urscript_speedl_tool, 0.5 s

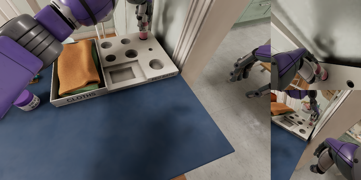R 264 232 172, 0 100 0, -22 0 98, 34, tips 15 22 124, 21 71 126, 4 71 125, -12 72 122. L 36 264 515, 4 100 3, -50 4 -87, 28, tips 15 -23 124, 23 -67 125, 7 -66 125, -10 -43 55. Base. Head 8 56. Camera 354, 0 83 56, 100 0 0

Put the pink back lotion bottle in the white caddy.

speedl(in_tool([0.000, 0.000, 0.000, 0.00, 0.00, 0.00]), a=5) # right
rq_move(165) # right
set_thumb([0.000, 0.000, 0.000]) # right
set_index([0.000, 0.000, 0.000]) # right
set_middle([0.000, 0.000, 0.000]) # right
set_ring([0.000, 0.000, 0.000]) # right
speedl(in_tool([-0.001, 0.002, 0.025, 0.00, 0.00, 0.00]), a=5) # left
rq_move(219) # left
set_thumb([0.000, 0.000, 0.000]) # left
set_index([0.000, 0.000, 0.000]) # left
set_middle([0.000, 0.000, 0.000]) # left
set_ring([0.000, 0.000, 0.000]) # left
set_base([0.000, 0.000, 0.000])
set_head([0.00, 0.00])
